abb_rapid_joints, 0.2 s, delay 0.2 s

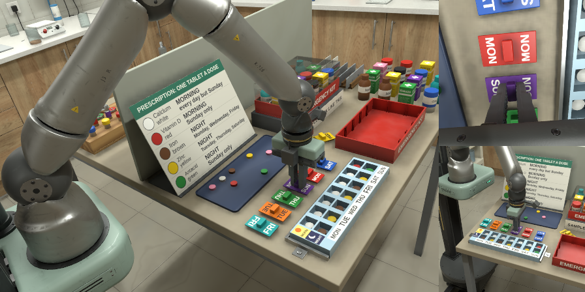R joints 19 39 -2 103 2 38 -33, 531 -177 842, 0 0 -100, 20 -98 0, 11. Torso joints 504. Camera 1 -662 1412, 47 71 -53, 78 -61 -13
MoveAbsJ [18.7,39.3,-1.6,102.6,1.8,38.2,-32.7], vmax, fine, tool0;
g_MoveTo 11.0;
Set_torso [503.8];

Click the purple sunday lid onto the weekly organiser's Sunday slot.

MoveAbsJ [18.7,38.1,-1.6,102.4,1.8,39.5,-32.7], vmax, fine, tool0;
g_MoveTo 7.7;
